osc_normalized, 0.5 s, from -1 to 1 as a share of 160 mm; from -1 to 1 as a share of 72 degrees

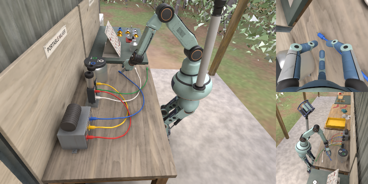R 513 24 892, 51 -44 -74, -52 52 -68, 27, tips 0 -22 146, 18 11 146, -19 11 147. Base. Camera 215 1187 1607, 10 -77 -63, -98 -20 8

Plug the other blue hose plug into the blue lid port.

[0.057, -0.049, -0.133, -0.026, 0.005, 0.057, 0.61, 0.000, 0.000, 0.000, 0.000, 0.000, 0.000, 0.000, 0.000, 0.000, 0.000, 0.000, 0.000]
